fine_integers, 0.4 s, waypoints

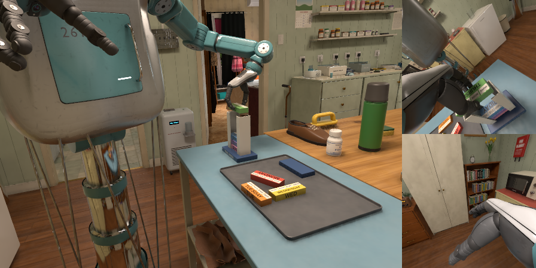R 412 -147 430, 64 29 -71, 42 -91 0, 96, tips 15 -12 123, 21 106 124, 4 106 125. L 86 530 209, -1 -2 -100, 42 91 -2, 31, tips 15 -24 124, 21 -69 125, 4 -71 125. Base. Camera 720 -245 416, -71 64 -30, 68 73 -7
41168,-14703,43048,-27045,-5917,-11033,9600,1502,-1199,12308,2122,10562,12426,404,10631,12533,8604,52969,20855,-6722,-30650,379,3112,1482,-2381,12429,2145,-6935,12520,400,-7050,12509,0,0,0

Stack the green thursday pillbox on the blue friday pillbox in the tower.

41200,-14693,43068,-27045,-5918,-11033,9600,1500,-1198,12309,2123,10560,12426,403,10630,12534,8563,52875,15023,-6452,-30698,386,1614,1586,-3821,12096,2037,-5937,12325,410,-6657,12389,1,-5,1
